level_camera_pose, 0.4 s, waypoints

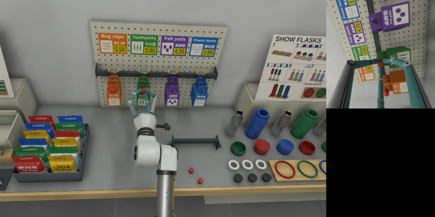R -18 675 744, -8 -3 100, -64 77 -3, 13, tips 0 -11 198, 10 6 199, -13 8 199. Base. Camera 925, 6 72 70, 100 -9 0
R495669436492497600436577497013t500500500i500500500m500500500 B500500500

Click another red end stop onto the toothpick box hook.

R495669435492497600436577497017t500498500i502501500m499501500
